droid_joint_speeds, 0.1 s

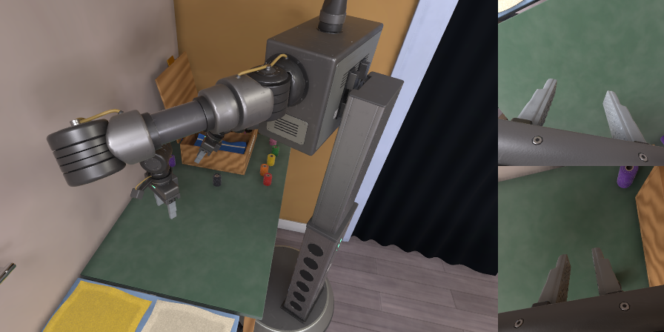R joints 20 -3 -58 94 -12 -81 44, 439 110 172, 41 26 -87, 47 -88 -4, 29. L joints 88 73 -122 134 -65 -23 -135, 291 416 243, 0 0 -100, 98 -19 0, 60. Torso joints 940. Base. Camera -243 804 969, 40 -64 -65, -82 -57 6

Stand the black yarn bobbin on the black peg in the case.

[-0.33, -0.01, 0.36, 0.04, -0.06, -0.38, -0.22, 0.74, 0.00, -0.01, 0.00, 0.00, 0.00, 0.00, 0.00, 0.45, -0.001, 0.000, 0.000, 0.00]
